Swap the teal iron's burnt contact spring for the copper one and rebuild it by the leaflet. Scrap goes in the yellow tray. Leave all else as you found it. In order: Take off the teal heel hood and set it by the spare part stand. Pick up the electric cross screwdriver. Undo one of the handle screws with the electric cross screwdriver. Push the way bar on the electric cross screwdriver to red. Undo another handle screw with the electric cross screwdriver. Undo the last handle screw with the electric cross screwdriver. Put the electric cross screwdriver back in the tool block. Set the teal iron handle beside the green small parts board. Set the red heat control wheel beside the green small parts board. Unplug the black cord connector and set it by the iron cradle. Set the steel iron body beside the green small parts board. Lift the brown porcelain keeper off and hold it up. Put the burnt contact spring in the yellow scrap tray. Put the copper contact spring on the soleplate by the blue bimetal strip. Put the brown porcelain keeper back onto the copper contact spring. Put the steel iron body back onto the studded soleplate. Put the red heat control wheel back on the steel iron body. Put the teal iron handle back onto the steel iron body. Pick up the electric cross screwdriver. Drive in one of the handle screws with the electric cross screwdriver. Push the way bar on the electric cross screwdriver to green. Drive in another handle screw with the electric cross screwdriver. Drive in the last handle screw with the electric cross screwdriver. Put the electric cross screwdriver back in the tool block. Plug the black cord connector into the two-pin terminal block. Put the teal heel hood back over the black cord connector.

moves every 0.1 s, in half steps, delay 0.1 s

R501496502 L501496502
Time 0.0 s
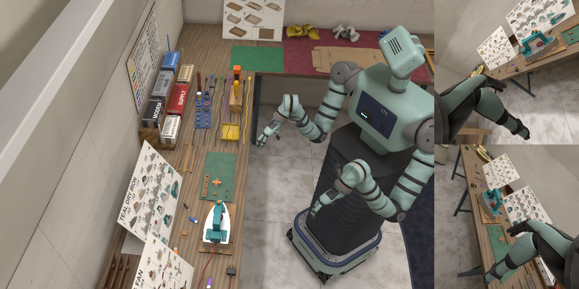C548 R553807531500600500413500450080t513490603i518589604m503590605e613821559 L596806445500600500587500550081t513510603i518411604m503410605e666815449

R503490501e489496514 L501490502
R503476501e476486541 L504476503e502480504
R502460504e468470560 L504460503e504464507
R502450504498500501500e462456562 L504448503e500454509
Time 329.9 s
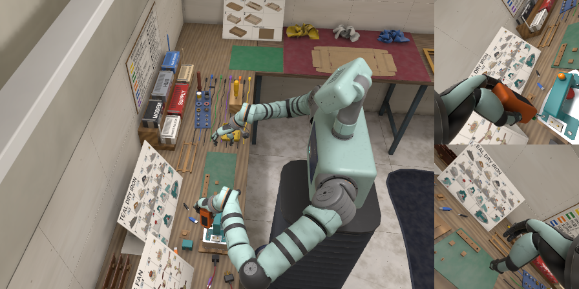C548 R502805528500600500400500509052t513507605i520572605m505572606e578791569 L485810442500600498588499452036t514487604i520438605m506439604e524757359

hold
hold
hold
hold
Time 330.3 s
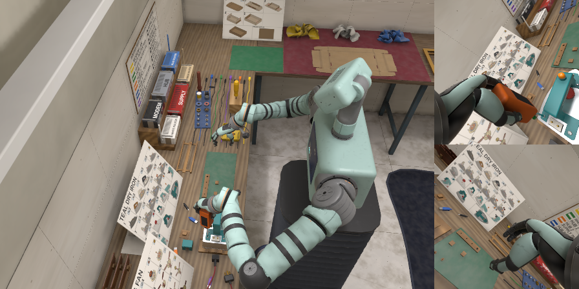C548 R502805528500600500400500508052t513507605i520572605m505572606e578791570 L485811442500600498588499452037t516487604i520437605m506439604e524757359

Lt498472493m499511497
L504508500
Lt488472493m500508498
Lt485472493i501513497m500507498
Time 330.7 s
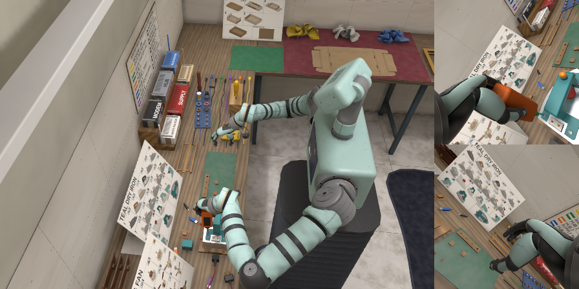C548 R502805528500600500400500508052t513507605i520572605m505572606e578791569 L485811441500600498588500453035t526486604i518436605m505442604e524758359

Lt483473493
Lt482473493
Lt481472492
hold
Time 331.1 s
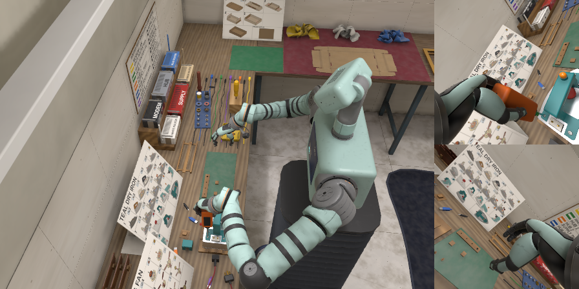C548 R502805528500600500400500509052t513507605i520572605m505572606e578791569 L485811441500600498589499454035t524486604i517436605m504442604e524758359

hold
L503504501t481473492i502514498m501507498
L503498501
L503496501
L503494501500504500500
L504492500500492500500
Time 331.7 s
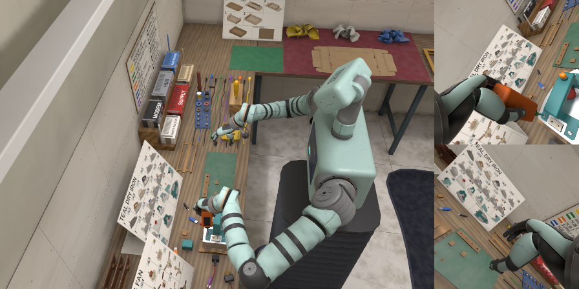C548 R502805528500600500400500509052t513507605i520572605m505572606e578791570 L485810441500600498589499454035t524486604i518436605m504442605e524758359

L504492500500478500500
L503492501500474500500t482473492i502514497m501509497
L502492499500474500500
L504494498500472500500
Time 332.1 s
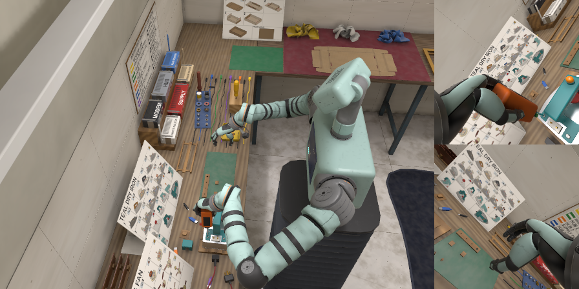C548 R502805528500600500400500509052t513507605i520572605m505572606e578791570 L485810442500600498595499469036t518486604i519436605m505440605e523759362

L504494498500470500500
L504494498500470500500t489474492i500512498m500512496
L504494498500470500500
L504492498500470500500
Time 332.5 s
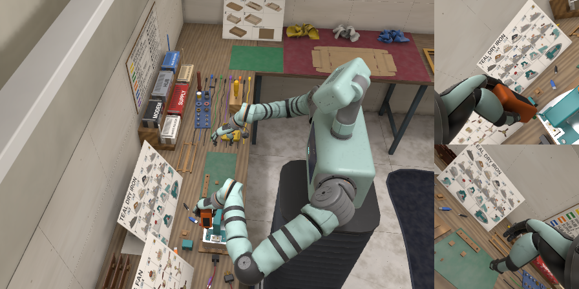C548 R502805528500600500400500509052t513507605i520572605m505572606e578791570 L485810441501600499600499497037t509486604i521437605m506437606e520762368

L504492498500472500500
L504490498500484500500t500476494i499510498m499515495
L504488500
L504486500t505476494i498509498
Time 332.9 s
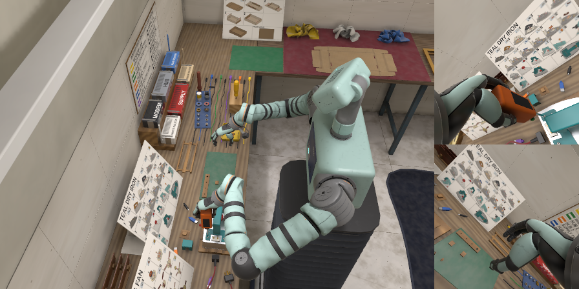C548 R502805528500600500400500508052t513507605i520572605m505572606e578791570 L485810441501600499599500514036t503485603i522438605m508436606e519764370

L504484498t506475494
L504488498499500498500t508475494
hold
Lt509475494i498509498
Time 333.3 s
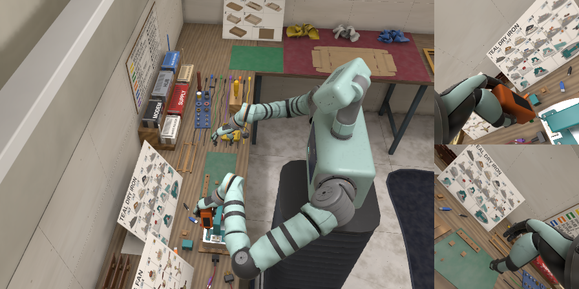C548 R502805528500600500400500509052t513507605i520572605m505572606e578791570 L485808441501600499599499513036t505485604i521438605m508437606e519763371

hold
Lt508474494i498510498m497515495
hold
hold
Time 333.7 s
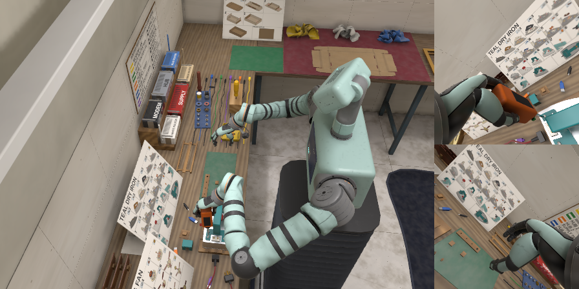C548 R502805528500600500400500508052t513507605i520572605m505572606e578791570 L485809441501600499599499513037t509486604i521437605m506437605e519763371

Lt506474493
hold
L504496500
L504496500500498500500
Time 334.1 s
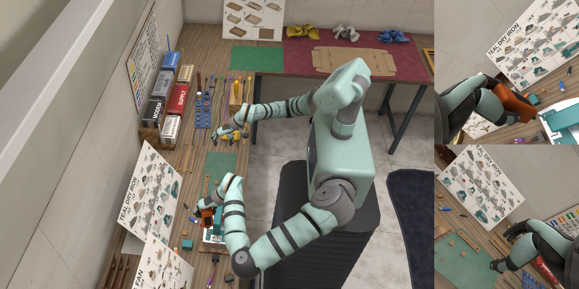C548 R502805528500600500400500509052t513507605i520572605m505572606e578791570 L485809441501600499599499513037t513486605i520437605m506438605e519763371

hold
hold
L502474499500504500500
L501456502500510500500
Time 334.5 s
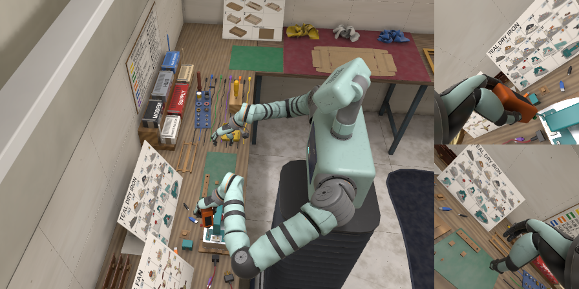C548 R502805528500600500400500509052t513507605i520572605m505572606e578791570 L486809441501600499599499514037t514486605i520437605m506438605e519763371

L499464507498518501500
L497480511500528500500i499513497
L497490513500534500500
L497494513500534500500
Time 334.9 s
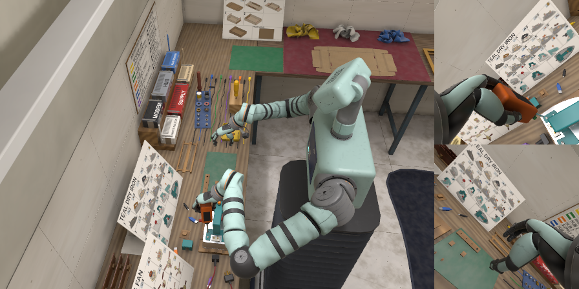C548 R502805528500600500400500508052t513507605i520572605m505572606e578791570 L485802443501600498600499497037t514486605i520437605m505438605e519759369

L497494513501534502500
L497494513503534501500
L498494514502534499500
L500494518500534500500
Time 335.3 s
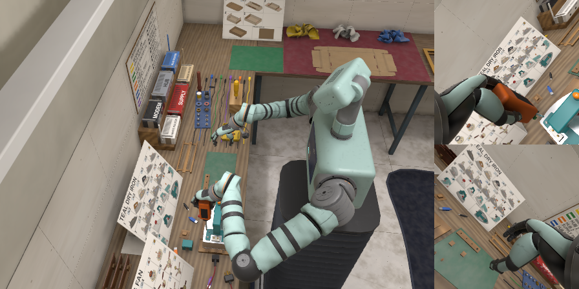C548 R502805528500600500400500508052t513507605i520572605m505572606e578791570 L484802447500600498596499471037t514486605i521437605m505438605e520759366

L501494529500534500500
L503494541502532499500
L511496564500530500500
L518496587500528500500
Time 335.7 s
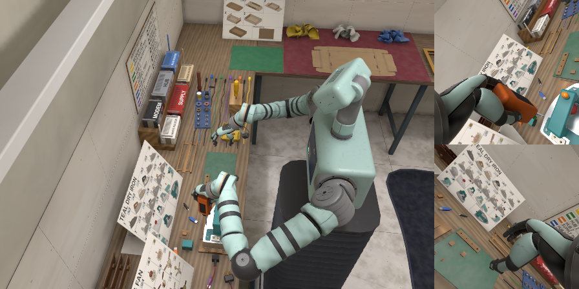C548 R502805528500600500400500509052t513507605i520572605m505572606e578791570 L484802454500600498585499447037t514486605i521437605m505438605e517759371

L518496596500526500500
L522494595503526501500
L540498581503522501500
L556504561500516500500
